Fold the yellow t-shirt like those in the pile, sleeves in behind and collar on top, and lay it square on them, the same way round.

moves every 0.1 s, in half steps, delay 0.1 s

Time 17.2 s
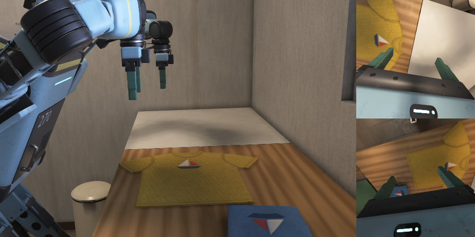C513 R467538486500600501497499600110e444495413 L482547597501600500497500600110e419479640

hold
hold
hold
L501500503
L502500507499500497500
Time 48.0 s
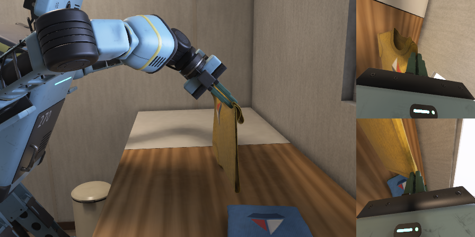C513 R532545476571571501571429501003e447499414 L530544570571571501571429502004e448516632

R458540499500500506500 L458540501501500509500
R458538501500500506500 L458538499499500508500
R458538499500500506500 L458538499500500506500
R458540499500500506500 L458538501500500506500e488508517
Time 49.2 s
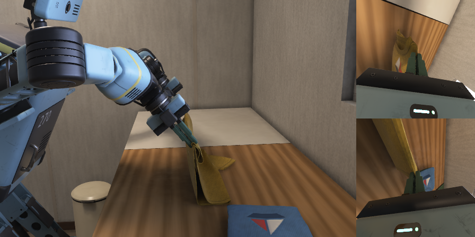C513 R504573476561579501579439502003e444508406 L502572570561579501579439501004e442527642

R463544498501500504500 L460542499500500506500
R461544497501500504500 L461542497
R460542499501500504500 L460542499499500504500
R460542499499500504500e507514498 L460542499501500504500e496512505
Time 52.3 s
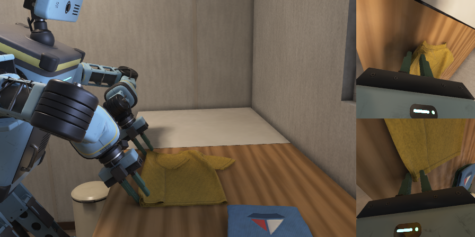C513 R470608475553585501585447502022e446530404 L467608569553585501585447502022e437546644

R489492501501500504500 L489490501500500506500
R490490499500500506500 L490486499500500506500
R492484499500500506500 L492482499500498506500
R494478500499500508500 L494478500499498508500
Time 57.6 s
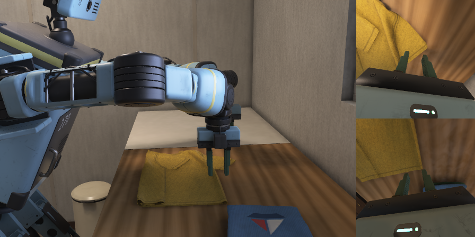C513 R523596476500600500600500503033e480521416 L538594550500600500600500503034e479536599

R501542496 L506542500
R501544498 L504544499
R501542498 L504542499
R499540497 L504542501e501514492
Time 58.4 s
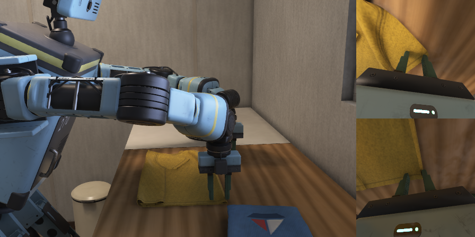C513 R523611475500600500600500502033e480528417 L540610550500600500600500503034e479542596

R500500500
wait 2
R500502500 L500502500
R500506500 L500504500
R500508500 L500508500
R500508500 L500508500
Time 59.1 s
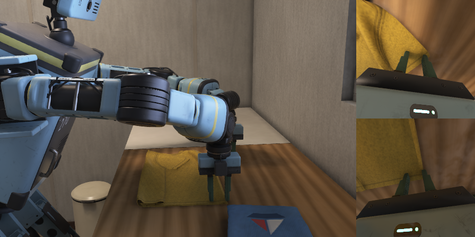C513 R523612475500600500600500502033e481529417 L540611550500600500600500503034e479543595

R500506500 L500508500
R500508500 L500508500
hold
L500508500
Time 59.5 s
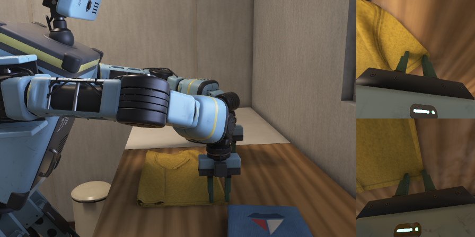C513 R523612475500600500600500502033e481530417 L540611549501600500600499503034e479543595

R500506500
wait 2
R500506500500500500496 L500508500499500502496
R498506499
R498506499500500500496 L498508499500500500495
R496508499
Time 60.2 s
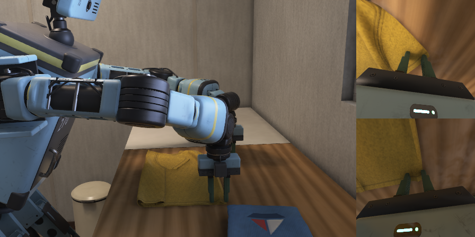C513 R523612475500600500600500503026e481530417 L540611549500600500600500503026e479543595

R496506499500500500495 L497508501499500502496
R496506499
R496508499500500500496 L499506502502500501495
hold
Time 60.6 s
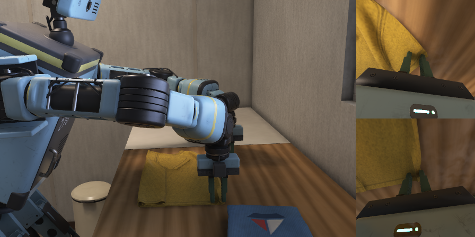C513 R522612475500600500600500503017e480529416 L540611549501600500600500503018e479543595

R496506499500500500496 L497508501499500502495
R494506498 L497508501499500502500
R496508499499500502496 L499508502500500500497
R496508501
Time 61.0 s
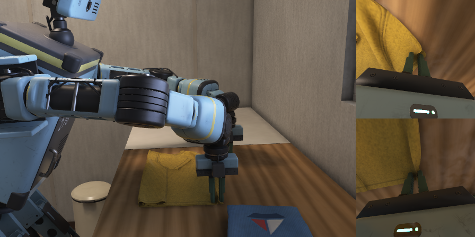C513 R521612475501600500600499503009e480529416 L539611549501600500600499503010e479543596

R496508501500500500497 L497508501501500503497
R494506500
R494508498 L498508499500500500495
R494508498 L498508499500500500500
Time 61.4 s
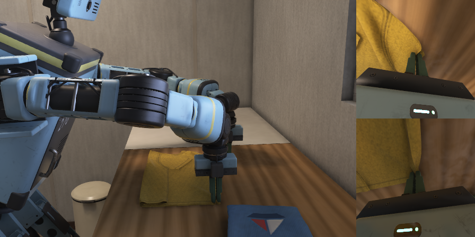C513 R520612475501600500600499503004e480529416 L539611549500600500600500503003e479543595

hold
R496508499
hold
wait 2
R496506499 L497504501
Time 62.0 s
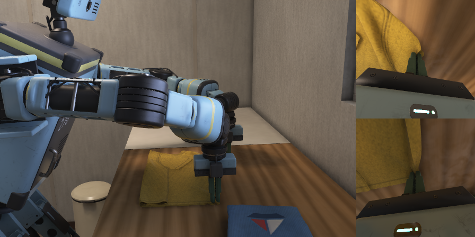C513 R520612475501600500600499503004e480529415 L539611549501600500600499503003e479543596

R496504499 L497498501500500500500
R498500499499502497500 L496492501501500498500
R498498499 L496484501
R498494499499500496500 L494476500499500496500
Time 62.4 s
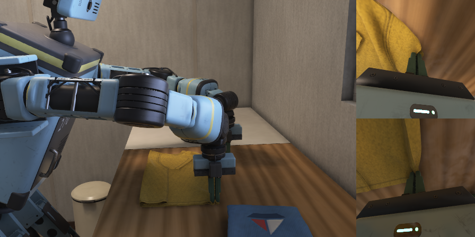C513 R520612475502600500600498502003e480529415 L539610550501600500600499502003e478543597

R499490497500500494500 L491474501499500496500
R498488499500500494500 L487472502499500496500
R498488499500500494500 L485470501500500494500
R496488499500500494500 L482468503500500494500
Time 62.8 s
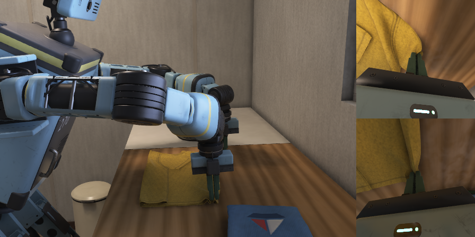C513 R519610475506600500600494502003e479527413 L536604550505600500600495502003e477540601

R496490499501500492500 L478470501500500494500
R496490501499500489500 L474472502501500492500
R494490500500500487500 L470472502501500492500
R492490499500500487500 L463472502501500492500e485478533
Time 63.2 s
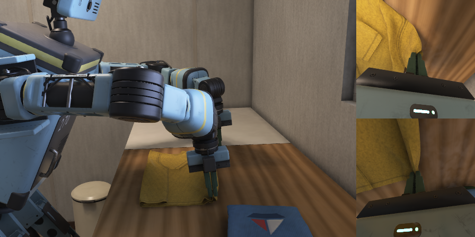C513 R518607475514599500599486502003e478525411 L530597550512599500599488502003e474536609

R490490499500500487500 L459472503501500490500
R489490501500500487500 L457474502499500489500
R489492501500500487500 L455478502499500491500
R489492501500500487500 L453482501501500492500
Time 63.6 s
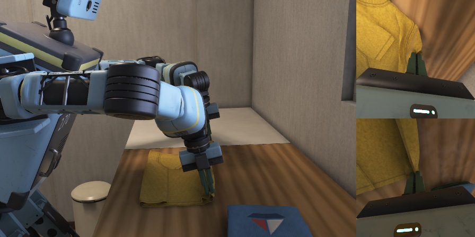C513 R516605475523597500597477502003e477523409 L522592551519598500598481502003e471533615

R487496500500500487500 L455488502501500490500
R488498498500500487500 L455494502501500490500
R490500499500500487500 L457500502499500489500
R489500501500500487500 L457506502499500489500
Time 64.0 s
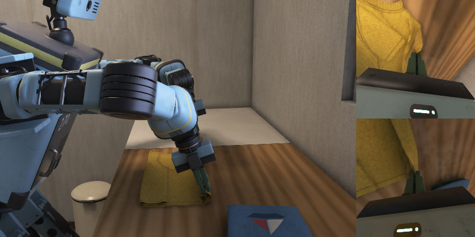C513 R513604475532595500595468502003e475522406 L512589551527596501596473502003e468532621

R487502500500500487500 L457510502501500490500e488500517
R487504500500500487500e499500497 L457512502501500490500
R487504500500500487500 L458516501499500489500
R489504501501500485500 L460518501499500489500
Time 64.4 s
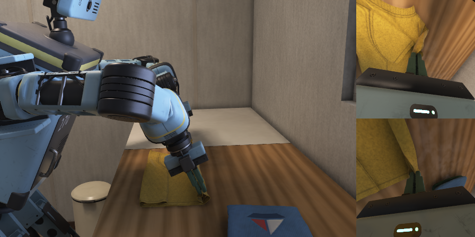C513 R510605475542591500591458502003e475523405 L502592552536593501593464502003e464533626

R489508501500500487500 L460522501501500490500
R490506499500500487500 L462520500501500490500
R492504499500500487500 L464522501501500492500
R492506499499500489500 L466524501501500492500
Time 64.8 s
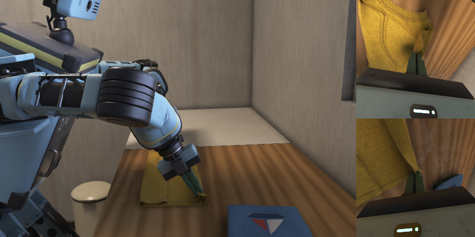C513 R508606475551586501586449502003e474526405 L493597552543590501590457502003e462538628

R491508501499500491500 L468526502500500494500
R491508501501500492500 L472526501500500494500
R494506500500500494500 L477526501500500494500
R496506499499500496500 L482522498
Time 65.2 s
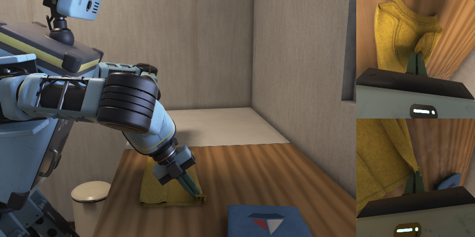C513 R506608475556583501583444502003e475528405 L487602552547588501588453502003e461543628

R496506499499498496500 L484518499499500496500
R496506499501500496500 L487516500
R498504499501500496500 L491512501501500498500
hold
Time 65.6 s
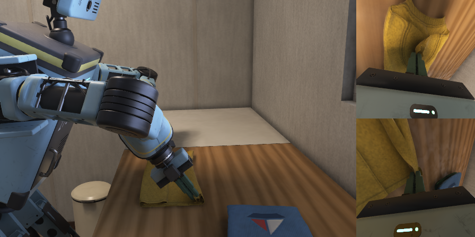C513 R506609475558582501582442502003e475529405 L484606552549587501587451502003e460545628

L498502499
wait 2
R498500499 L504502501
R496500501 L506502500
R496500501 L508502501
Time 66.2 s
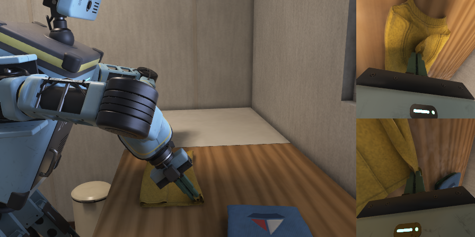C513 R505609475558581501581442502003e474530405 L485606552549587501587451502003e460546627

R496500501 L508502501501500498500e504492499
R496500501 L508502501e504494499
R496498501500500500515 L506500500500500500515
hold
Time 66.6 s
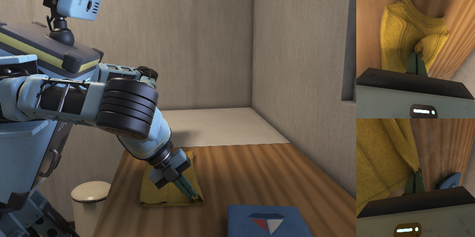C513 R504609475558581501581442502003e475530405 L486607552550587501587450502003e461545627

L502500501
hold
R498500499
R492498499 L496496501
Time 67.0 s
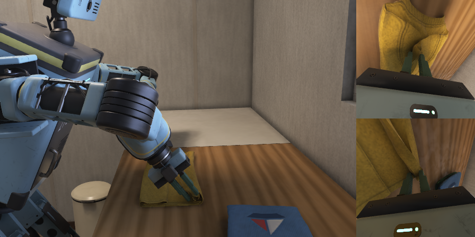C513 R504608475558581501581442502018e475530404 L487607552550587501587450502018e461545627

R485494499499500504500e501490503 L489492501499500504500
R477490501499500508500e500484500 L485488499500500506500
R472486501501500511500e497486497 L481484500501500509500
R475484500501502511500e497482495 L479480499501500511500
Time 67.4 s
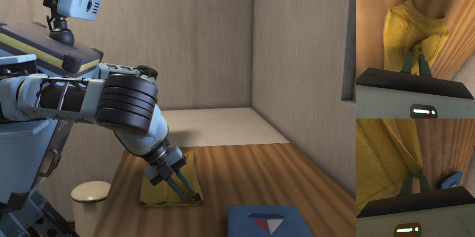C513 R500607475555584501584445502018e475528404 L484605552547588501588453502018e461544628

R479480499500504513500 L482478498498500512500
R486478497504508514500 L486478497496494511500
R492480497505514516500 L489480496496490511500
R497478497507518517500 L490480492496488511500
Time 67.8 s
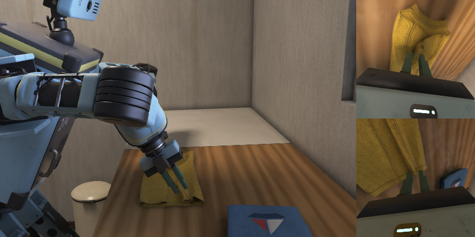C513 R496602474545589500589455495018e473524403 L480600552538593501592462506018e461540628

R499478497508518515504 L491478491496486511505
R499478496508518515500 L491478489496488511500
R499476496506518515505 L492478487496488511509
R501476498506518515500 L492478485497488509500
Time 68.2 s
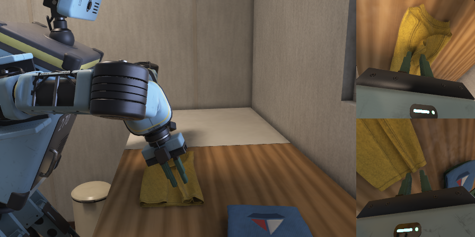C513 R496597473534594499592466481027e472521401 L478595549530595501594470516027e464538626

R503476499507518517504 L492480485497488509505
R507476498506516515500 L495480484495488509500
R508478496504514512505 L495482484495490509504
R507484498505512510500 L496486488497492508500
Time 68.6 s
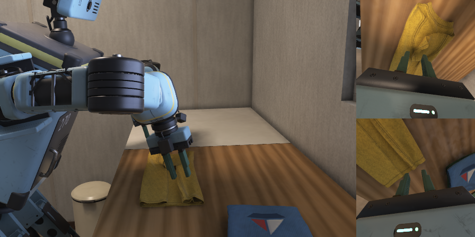C513 R497592473525597499592476470036e471519400 L477591546524597501594477524036e466537623

R504488499504508508500 L499492491499494504500
R503494499 L500496494
hold
L500500500499500502500
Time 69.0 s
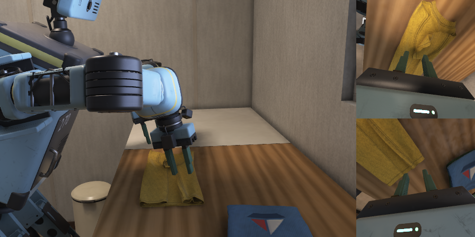C513 R498590473520598500592481465036e470518399 L476589544521598500594479528036e467536621

hold
hold
R502500501500504500497 L498500493500496500500
R506500502501508503497e504496508 L496500486498490499500
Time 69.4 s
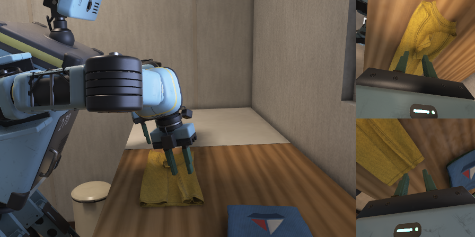C513 R498590473520598500591481464036e470518399 L476589544520598500594480528036e467536621

R508502501501512503500 L495500477498486499500
R508502501501516503500 L496500469497484501500
R510500501501520504500 L494502460496478501500
R513500500503524505500 L492502455496474501500e527504452
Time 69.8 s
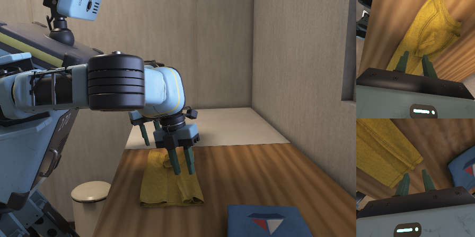C513 R500590473518598499588483455033e471518401 L475589539520598501590481539036e471537616

R512502502502528507500 L491502451495470503500e527504446
R514504503502530507500 L491502446493468502500
R514504503502530507500 L491504444493466502500
R512504502503530505500 L493504445494466500500
